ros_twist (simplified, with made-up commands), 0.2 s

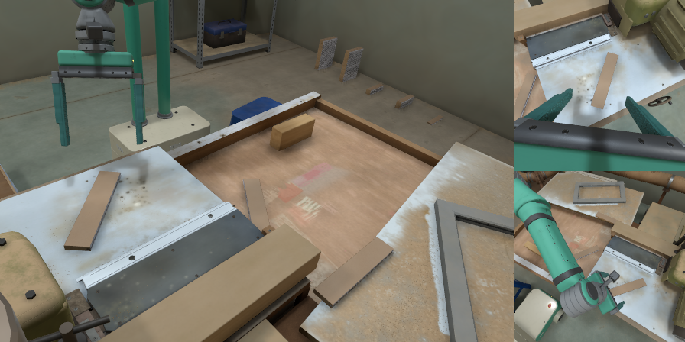R 406 -596 229, 38 -23 -90, -53 -85 -1, 128. Camera 1058 -857 681, -53 59 -60, 68 72 12

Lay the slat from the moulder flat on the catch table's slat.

twist: {linear: {x: 0.047, y: -0.054, z: -0.034}, angular: {x: -0.25, y: -0.32, z: -0.39}}
gripper: {position: 0.128}
